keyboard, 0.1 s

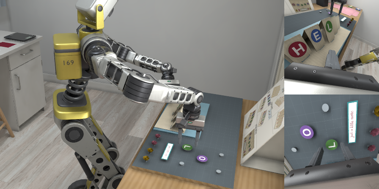R 213 765 1133, 0 100 0, -97 0 23, 56. L 170 766 1504, 7 47 -88, -100 0 -8, 0. Base. Camera 817, 1 44 90, 100 -3 0

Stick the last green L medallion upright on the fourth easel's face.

R> f8
